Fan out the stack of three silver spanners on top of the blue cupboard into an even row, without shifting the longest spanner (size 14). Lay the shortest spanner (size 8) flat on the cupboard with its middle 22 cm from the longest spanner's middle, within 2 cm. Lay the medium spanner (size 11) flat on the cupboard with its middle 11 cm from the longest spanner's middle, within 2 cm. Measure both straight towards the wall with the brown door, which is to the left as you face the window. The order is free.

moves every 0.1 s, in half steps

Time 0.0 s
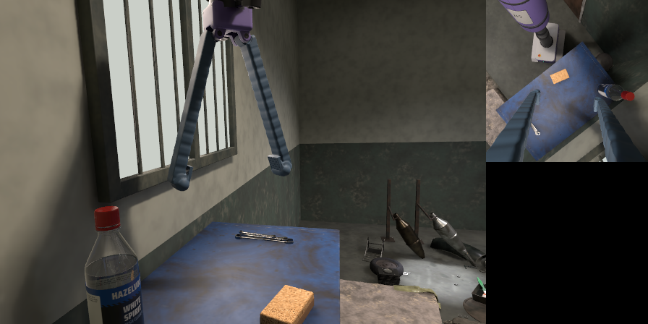C508 R495529400500600500411500454190e584386350

R500498498500500500460
R505502510502496502460
R512510527502488502460
R521520545502482504460
R524530564504480504460
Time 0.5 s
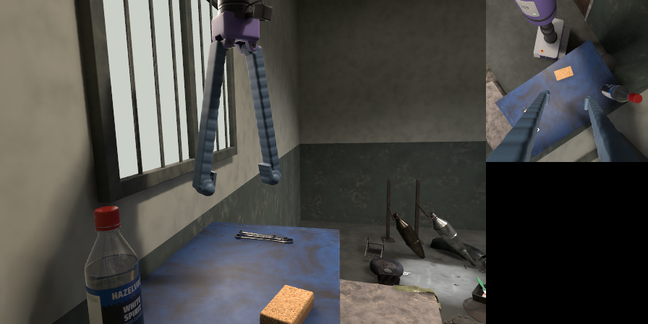C508 R498533407497600501416498446112e585386353

R529534578506478504460
R535536584508476507464
R534540588508474507500
R536540589508474507500
R534544588508476505500
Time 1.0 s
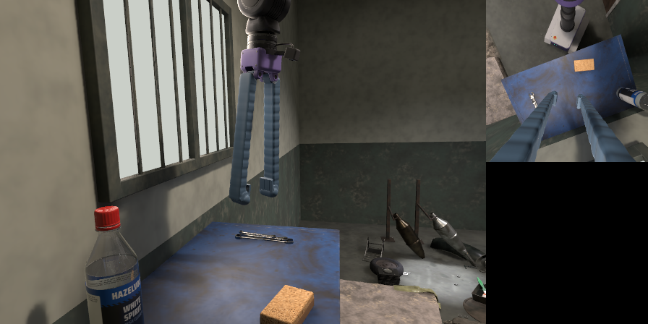C508 R506544431491600503431496428071e588388363

R534544586508476505500
R535544584508476505500
R535548584508476507500
R532550586510474507500
R533552584510474507500
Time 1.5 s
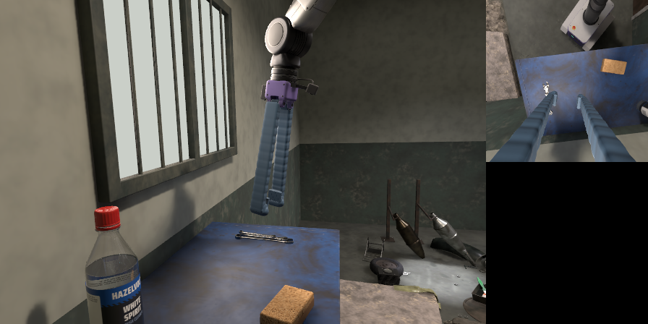C508 R515558454484599505450497413071e590394379

R531552578508476505500
R531554574508478505500
R526550568508478505500
R522540558508480505500
R519530543506486504500
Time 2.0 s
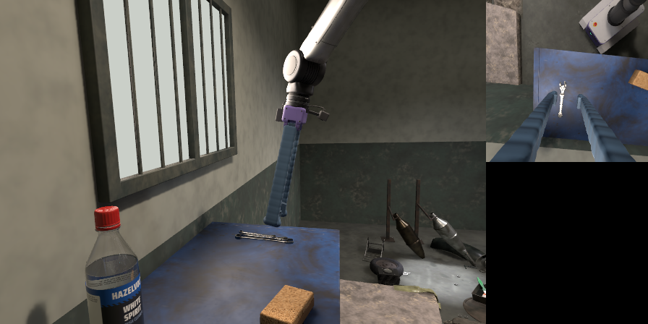C508 R522572473479598505469498405071e592403394

R514522531
R511514521504500500500
R505506510
R502500502
hold
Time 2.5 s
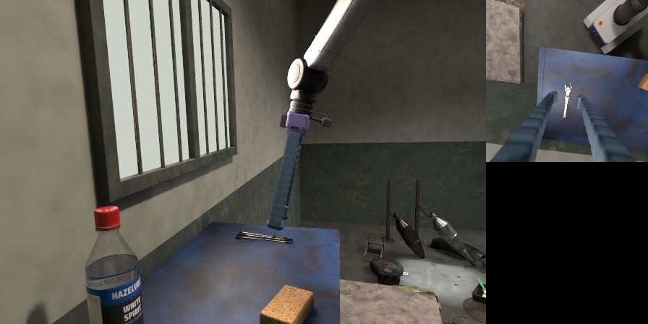C508 R524575477478597506470500405071e593406398

hold
hold
hold
hold
hold
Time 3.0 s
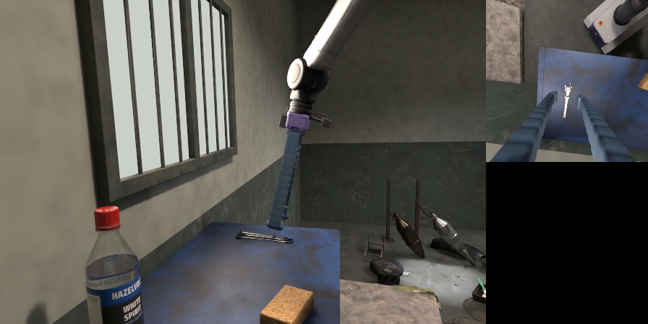C508 R524575477479597507470500405071e592406398

R502494498
hold
R502494496
hold
hold
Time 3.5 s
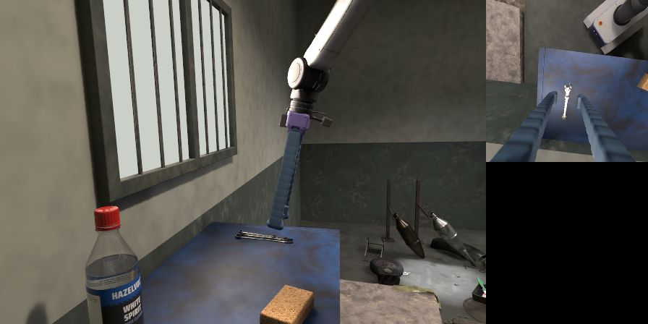C508 R524575477479597507470500405071e593405398

R496506500500500500464
R492520501
R486534503
R484542505
R488538503
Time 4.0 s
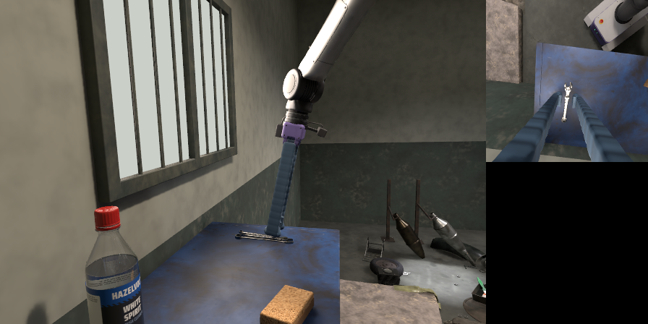C508 R521583478479598506470500405035e589410401

R492532501
R496520500
R498512500
R500508498
R500506498
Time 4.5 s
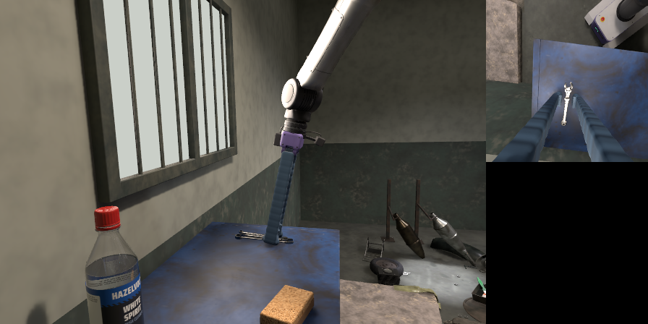C508 R520588478479597507470500405035e587413404

R500504498500498500500
hold
hold
R500500498500500502490
R500498498500500502490
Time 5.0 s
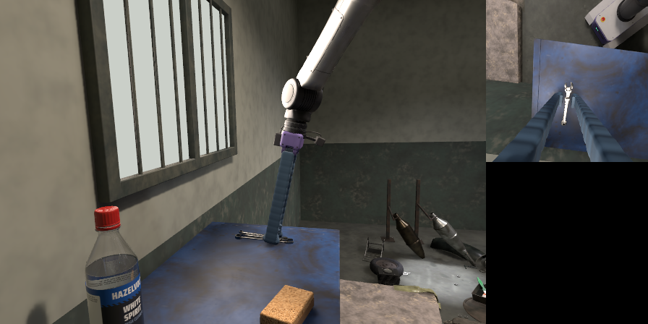C508 R520588478478597506470500404026e587413404

R500498496500500500487
hold
R500498498500500500496
hold
hold
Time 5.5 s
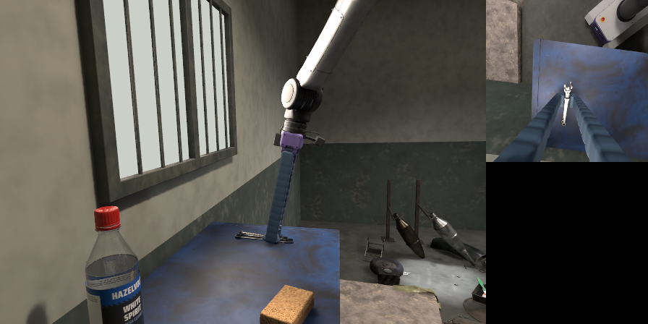C508 R520588478479598507471500404017e587413404

hold
hold
R502486500
R502472498
R499452490
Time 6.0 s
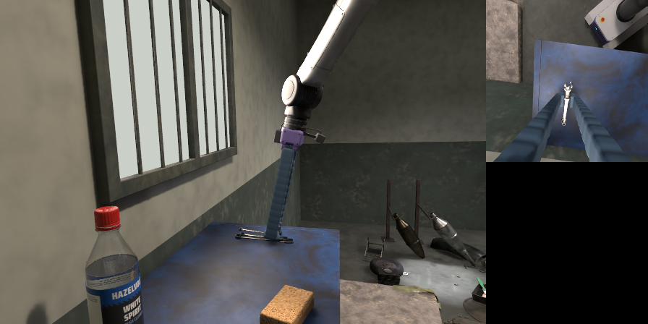C508 R520585478479597507471500404017e588412403

R495446478
R489460449498500496500
R483484421496498494500
R478498406497498492500
R480504403497500490500
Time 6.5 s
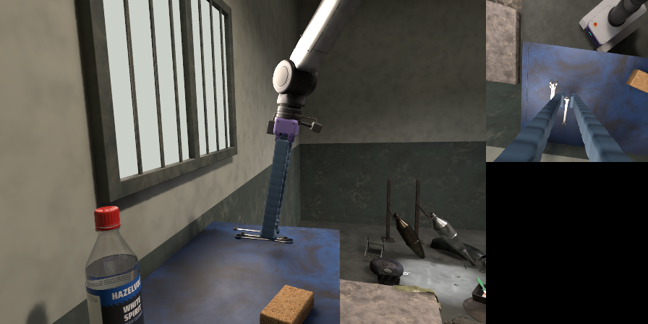C508 R516579460483598506471501404017e586405392

R480504403495500490500
R478506404495500492500
R480508404495500492500
R480506406495500492500
R482506415495500492500
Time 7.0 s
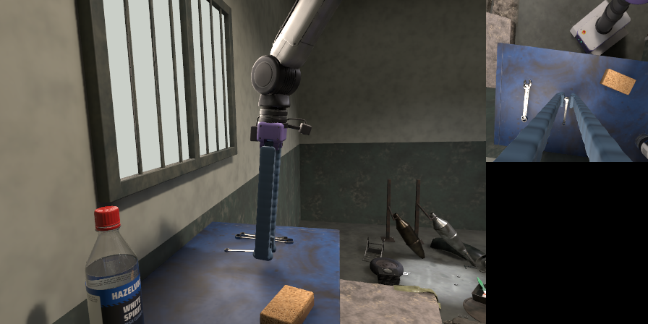C508 R510582435492600504470501405017e577402380

R485506427
R490514445496498498500
R495520462
R495522482
R498518494
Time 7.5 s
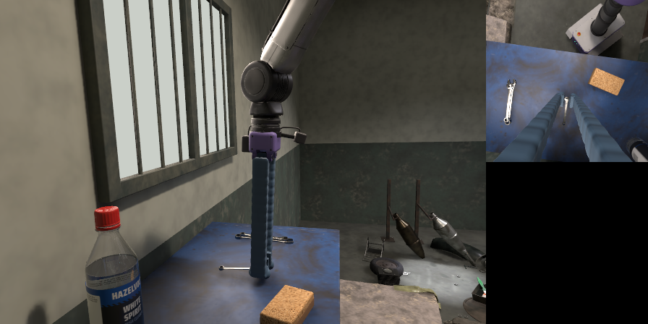C508 R507587424494600502471500404017e572402375

R502512498
R502508498
hold
hold
R500498500500500500515
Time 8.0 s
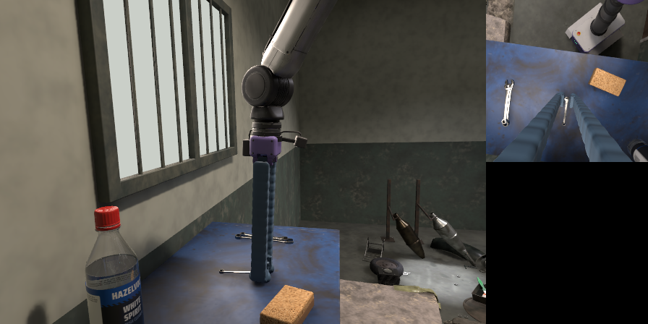C508 R508589424494600502471500404017e571404376

hold
hold
hold
hold
hold
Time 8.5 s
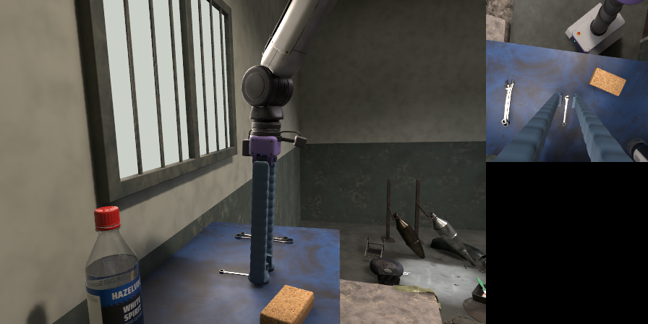C508 R508589424494600502471500404032e571404376

R502482498500500500504
R502464502
R503452520
R505454544
R507468573
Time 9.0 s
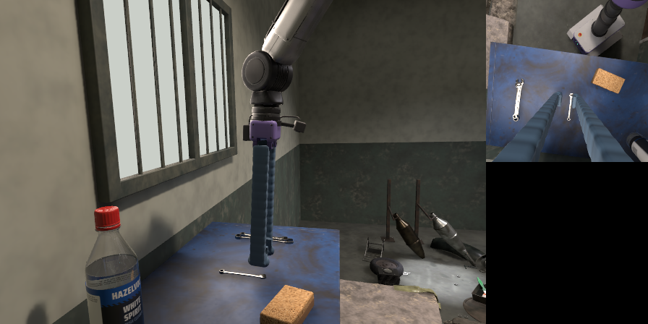C508 R508579431493600502471500404036e575401376

R510484595500500498500
R509492603500500496500
R509494605
R509492603502502498500
R509492601
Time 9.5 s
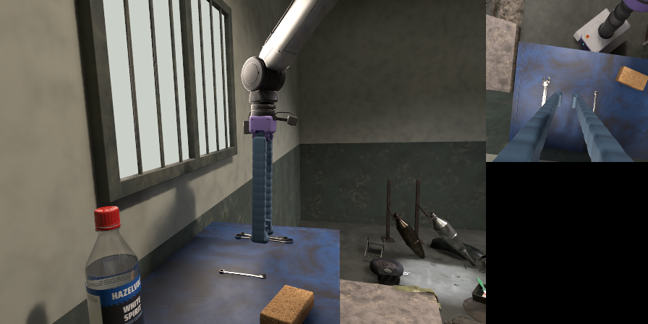C508 R511578459496600500471499404036e575411391

R509494601502500498500
R510496597
R507510581
R504526554
R504538530
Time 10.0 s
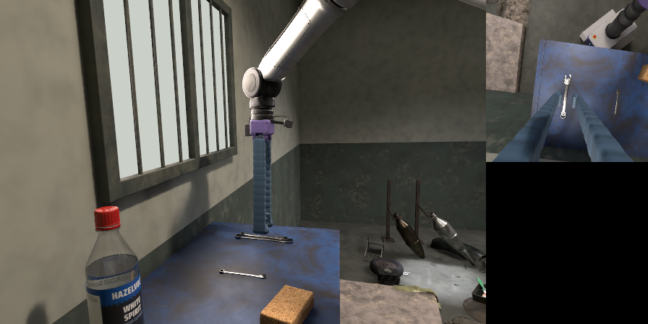C508 R513581480497600499471498404036e575423405

R501538510
R500526498
R500512496
R500504498
hold
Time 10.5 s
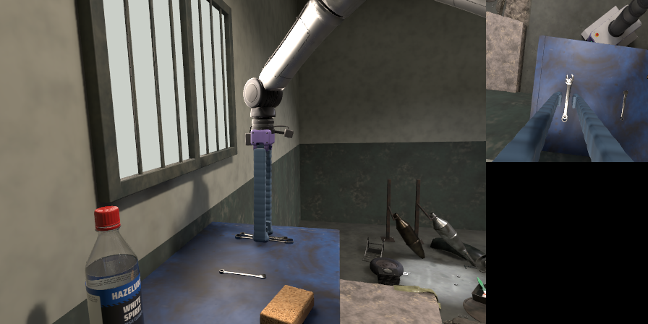C508 R512587481497600501471499404036e574426407

hold
hold
R502496498500500500471
hold
hold
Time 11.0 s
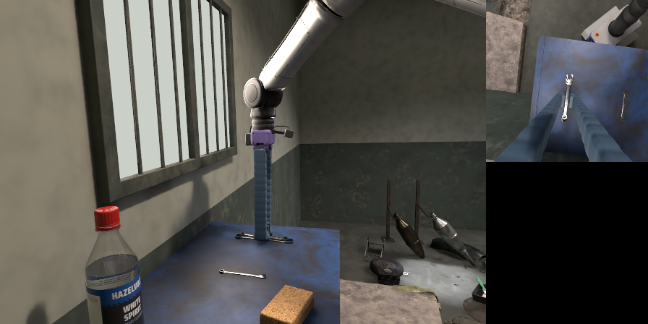C508 R513587480497600501471500404008e574426407

hold
hold
hold
R500484498500500500497
R498470496
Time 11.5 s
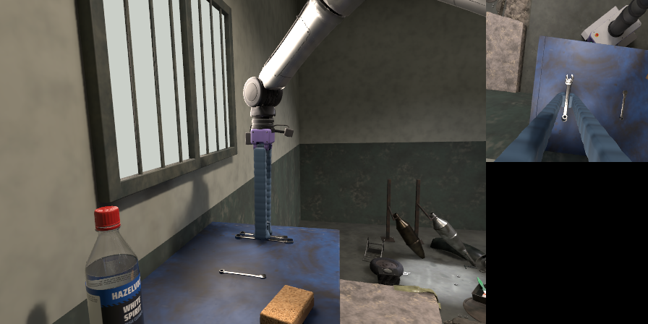C508 R512586480497600501471500404008e574426407

R495462480
R489464459
R480478433500500498500
R474494414
R472504412
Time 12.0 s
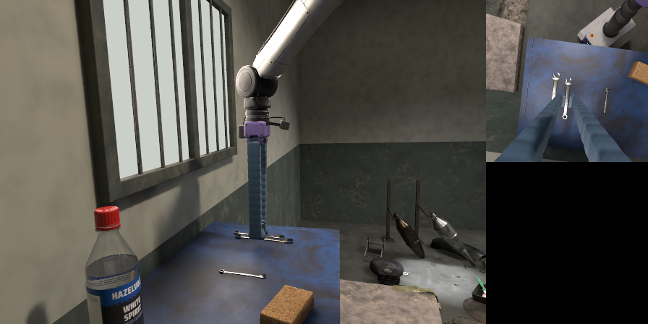C508 R507581465497600501471500404007e572418397

R479506422498500498500
R486514445
R490526465
R497526484
R498518494
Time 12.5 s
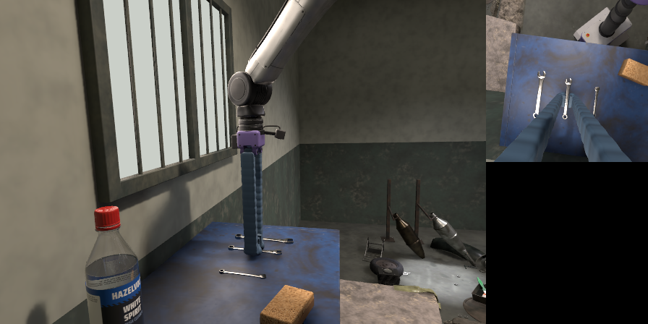C508 R504587454498600501471500404007e568417392

R500510496
R500506498
R502500500
hold
hold
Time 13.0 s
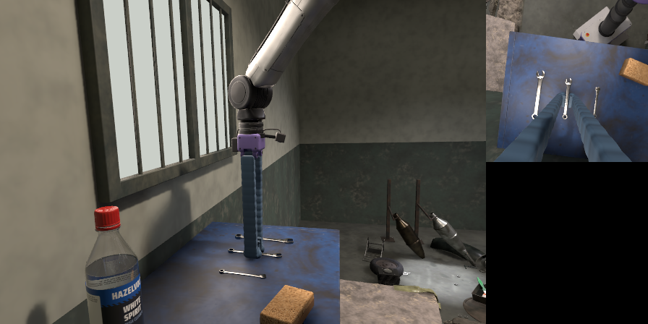C508 R504589454498600500471500404007e568418393

R502498498500500500526
hold
hold
hold
R500496500
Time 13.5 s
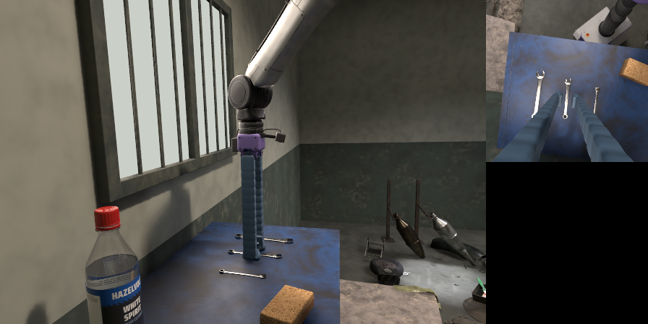C508 R504589454498600500471500404034e568418393

R500486500
R500472498
R502454498
R502440498
R508428497
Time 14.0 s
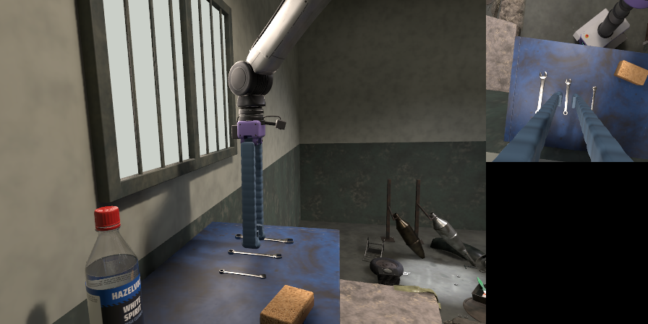C508 R505579454498600500471500404034e570414391

R512418495
R518418493
R518426493
R518438493
R516448495
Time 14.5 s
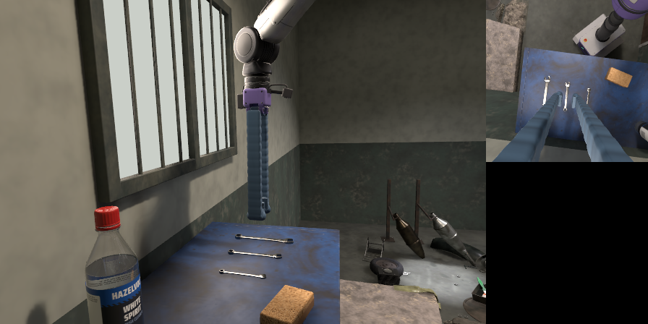C508 R509560453498600501471500404034e578404384

R510458497
R508472497
R504484496
R502492498
hold
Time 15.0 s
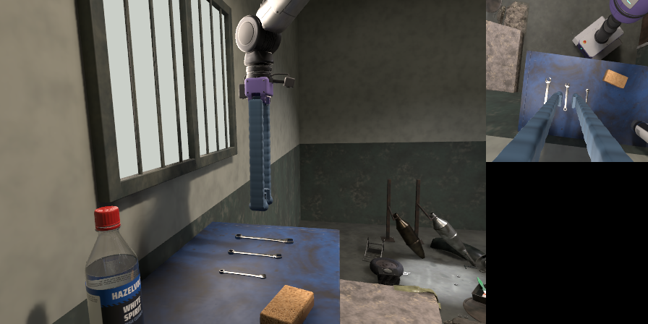C508 R510555452498600500471500404034e580402382

hold
hold
hold
hold
hold
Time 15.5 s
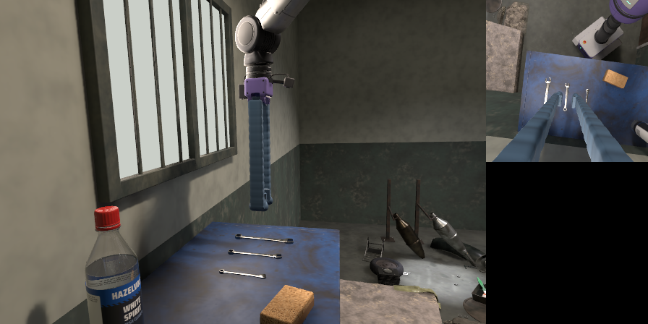C508 R510555452498600500471500404034e580402383

hold
hold
hold
hold
hold
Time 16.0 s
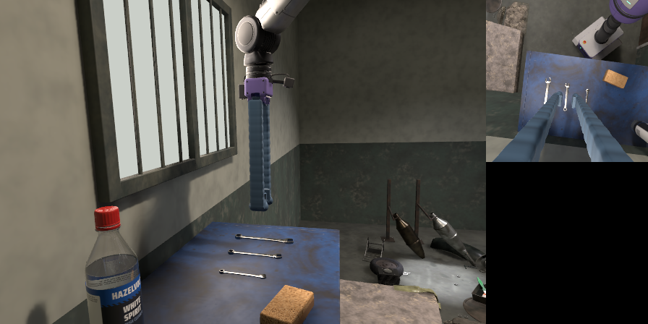C508 R510555452498600500471500404034e580402383

done
